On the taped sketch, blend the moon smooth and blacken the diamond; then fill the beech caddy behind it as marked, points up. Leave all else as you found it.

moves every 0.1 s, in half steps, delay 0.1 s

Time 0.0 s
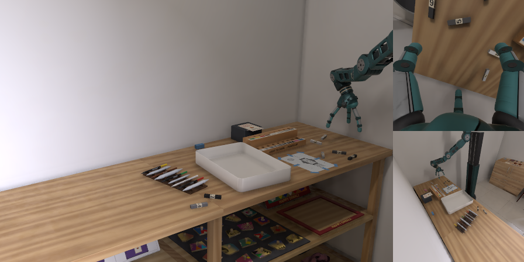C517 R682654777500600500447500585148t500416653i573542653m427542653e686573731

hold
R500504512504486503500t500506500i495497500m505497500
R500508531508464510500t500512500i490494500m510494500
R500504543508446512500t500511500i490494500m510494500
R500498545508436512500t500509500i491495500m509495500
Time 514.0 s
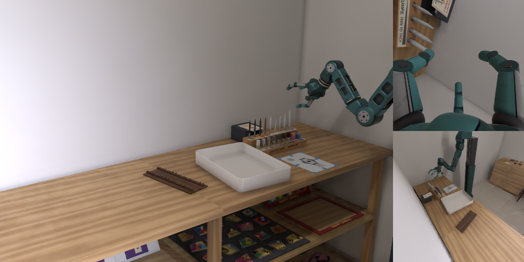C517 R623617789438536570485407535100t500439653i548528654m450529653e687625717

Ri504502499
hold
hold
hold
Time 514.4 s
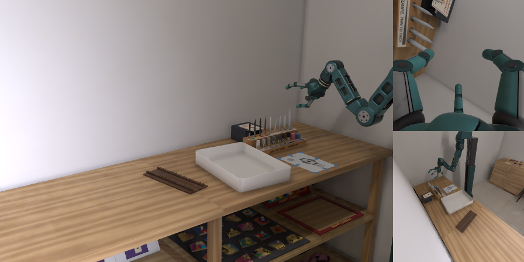C517 R623617789438536570485407535106t500438653i553531653m447531652e687625717

hold
hold
hold
hold
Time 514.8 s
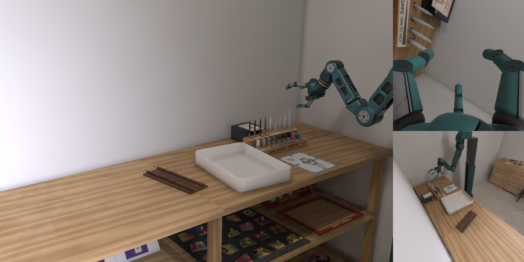C517 R623617789438536570485407535106t500438653i553531653m447531652e687625717

hold
hold
hold
hold
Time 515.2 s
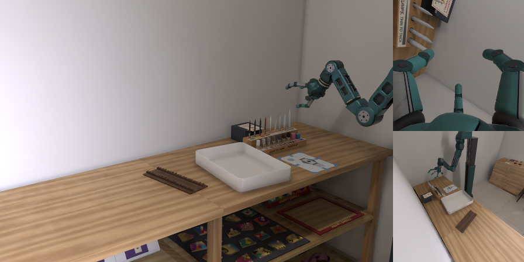C517 R623617789438536570485407535106t500438653i553531653m447531652e687625717

done
